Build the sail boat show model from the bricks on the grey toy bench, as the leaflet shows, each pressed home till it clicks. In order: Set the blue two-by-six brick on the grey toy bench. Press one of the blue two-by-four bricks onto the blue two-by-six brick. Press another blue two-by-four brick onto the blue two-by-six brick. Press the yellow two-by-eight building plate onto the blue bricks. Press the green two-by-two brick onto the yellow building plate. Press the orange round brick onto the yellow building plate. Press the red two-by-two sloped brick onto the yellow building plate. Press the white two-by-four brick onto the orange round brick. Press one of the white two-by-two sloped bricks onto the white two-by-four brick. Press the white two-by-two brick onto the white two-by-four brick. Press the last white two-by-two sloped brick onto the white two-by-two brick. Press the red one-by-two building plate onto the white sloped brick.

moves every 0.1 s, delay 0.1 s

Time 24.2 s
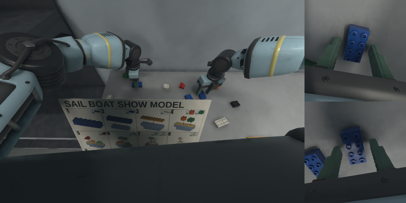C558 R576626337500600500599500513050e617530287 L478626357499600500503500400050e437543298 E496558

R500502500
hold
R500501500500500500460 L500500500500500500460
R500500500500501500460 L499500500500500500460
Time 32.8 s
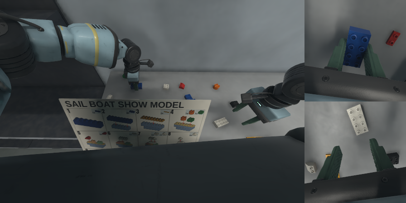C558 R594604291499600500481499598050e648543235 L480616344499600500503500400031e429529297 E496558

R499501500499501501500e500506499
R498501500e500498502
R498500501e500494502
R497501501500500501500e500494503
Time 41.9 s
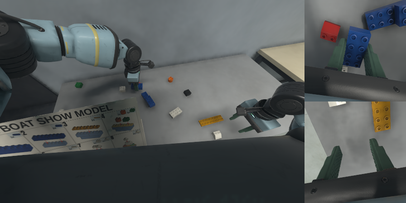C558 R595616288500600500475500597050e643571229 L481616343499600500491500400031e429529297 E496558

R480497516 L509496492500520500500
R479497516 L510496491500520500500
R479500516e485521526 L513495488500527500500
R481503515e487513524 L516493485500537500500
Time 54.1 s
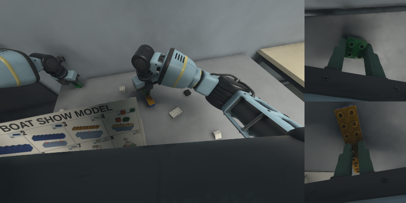C558 R494616330500600500588500547012e565573301 L386627357501597524600500495031e381542275 E496558

R500515500
R500518500
R500520500
R500521500499500500500
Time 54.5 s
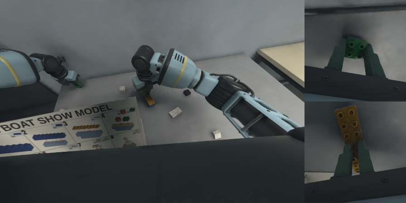C558 R494616331500600501588499547012e564573301 L386627358501597524600500495031e381542275 E496558

hold
hold
hold
R500508500
R501498500499500500538 L500499502
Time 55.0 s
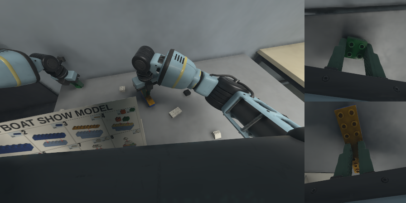C558 R494616330500600500588500547012e565573301 L386627357501597524600500495031e381542275 E496558

R502489500 L501490501
R507481502e508483506 L504480499
R520481507e520478507 L517475498500497500500
R535486513 L532474497500494500500e499487498
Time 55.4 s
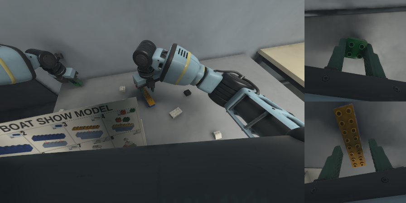C558 R497611331500600500588500547050e567570302 L388621357501597524600500496031e380540274 E496558

R545493517 L545475497500493500500e503487502
R550498519500500500500 L552478496500493500500e509483507
R552502519 L556482495499493500500e515484512
R552504519 L557486494499492499500e517486514
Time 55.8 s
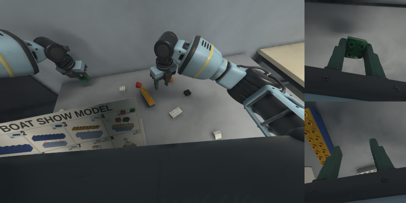C558 R520609339500600500588500547050e586566300 L411610355497597524600501508031e383531276 E496558

R551504519 L558487495500492499500e521486515
R551506519500500500500 L558491494499492500500e527488519
R546504518 L558492495500492500500e530488519
R540503515 L559494495500492500500e534491520
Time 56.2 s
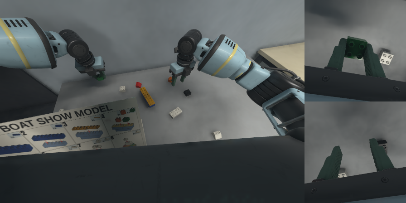C558 R542611347500600500588500547050e599565296 L437605352495597524598500520031e395525283 E496558

R531502511 L559496494500492499500e536495520
R522501508 L558498494499492499500e540495519
R513500505 L558498495500492500500e544496518
R507501502 L559501494500492500500e545503517
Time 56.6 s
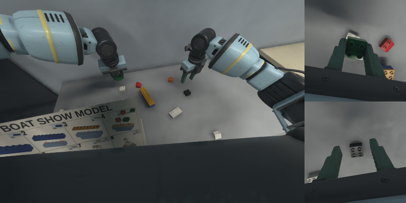C558 R552611351500600500588500547050e604564294 L463604350492597523595500532031e413523292 E496558

L559503494500492500500e545506514
R500499501 L557506495500493499500e548506512
L551510495500493499500e546507509
L543512496500494500500
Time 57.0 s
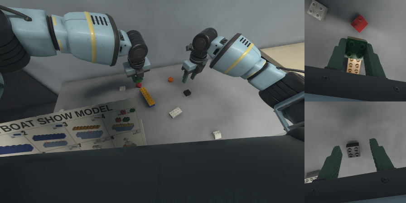C558 R553611351500600500588500547050e604564294 L488606348489597521590500543031e433526297 E496558

L531513497500496500500
L519512498500497499500
L508510499
L502506500
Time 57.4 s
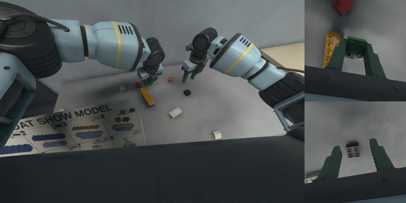C558 R553611351500600500588500547050e604564294 L497611346489597520588500548031e442530298 E496558

L500503500
hold
hold
hold
L493501492500500501500
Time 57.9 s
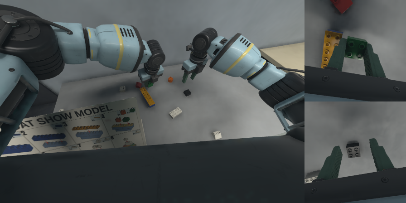C558 R553611351500600500588500547050e604564294 L497612346489597521588500548031e442531298 E496558

L487503483
L486504481
L487503484
L491503489e491492498
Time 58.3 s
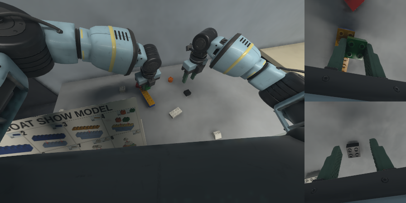C558 R553611351500600500588500547050e604564294 L492613340488597521588500547031e435528297 E496558

L496502494e498495499
L499501497
hold
hold
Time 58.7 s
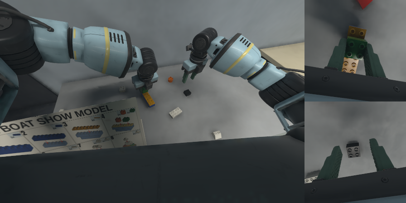C558 R553611351500600500588500547050e604564294 L490614337488597521588501548031e434527297 E496558

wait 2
L499501501
L499503501
L500505500
L500505500
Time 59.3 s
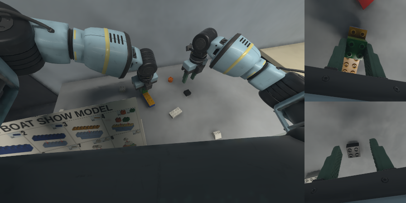C558 R553611351500600500588500547050e604564294 L490615338488597521588501548031e435528297 E496558

L500506500
L500508500
L500509500
L500507499500500500500
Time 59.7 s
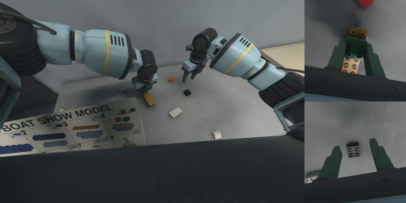C558 R553611351500600500588500547050e604564294 L490616338488597521588501548031e435528298 E496558

hold
L500504500
L500502500
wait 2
L500501500500500500519
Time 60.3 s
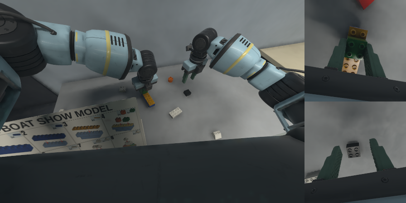C558 R553611351500600500588500547050e604564294 L490616338488597521588501548031e435528297 E496558

R499500501 L500498500
R494501505500498500500 L501489500
R487502511500496500500 L498480501
R479502517500493500500 L482479508
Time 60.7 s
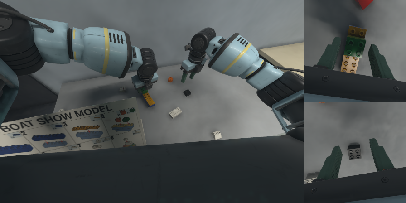C558 R551612353500600500587500549050e602564294 L490613338488597521588501548050e434527297 E496558

R473502522500491500500 L466484515e474491495
R470504523500491500500 L454493521498500499500e469496494
R473506522500491500500 L447501524497500498500e466504494
R481510516500493500500 L445506523494500496500
